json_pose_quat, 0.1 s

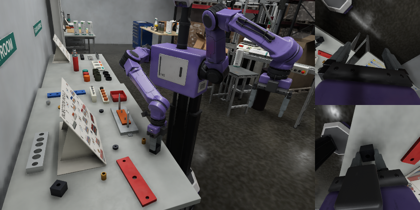R 450 161 38, 0 0 -100, 100 9 0, 40. L 301 539 325, 0 0 -100, 0 100 0, 94. Base. Camera 1096 617 635, -73 -53 -44, -61 79 8
{"right": {"position": [0.450, 0.161, 0.038], "rotation": [0.000, -0.676, -0.737, 0.001], "gripper": 0.040}, "left": {"position": [0.301, 0.539, 0.325], "rotation": [0.001, 0.001, 1.000, 0.000], "gripper": 0.094}, "base": [0.000, 0.000, 0.000]}

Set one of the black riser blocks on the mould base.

{"right": {"position": [0.449, 0.154, 0.064], "rotation": [0.000, -0.686, -0.728, 0.001], "gripper": 0.029}, "left": {"position": [0.301, 0.540, 0.325]}, "base": [0.000, 0.000, -0.001]}
